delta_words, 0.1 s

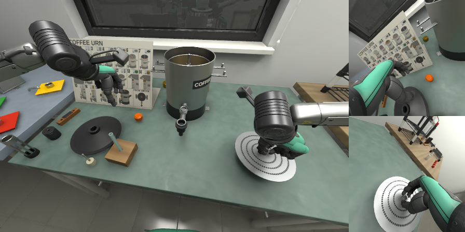R 277 349 188, 4 100 0, 98 -4 18, 11, tips 15 33 124, 25 58 126, 7 60 125, -10 40 59, -21 39 53. L -207 266 352, -2 100 3, 9 3 -100, 54, tips 15 -12 124, 24 -81 125, 6 -81 125, -10 -40 66, -21 -39 60. Base. Head 2 30. Camera 1168, -1 72 69, 100 1 0

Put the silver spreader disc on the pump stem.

R left 10 up 51 away 24 ccw 5 close 11t502516495i498491497m499493497r500501498l500501498 L right 0 open 1t500500500i500500500m500500500r500500500l500500500 B500500500
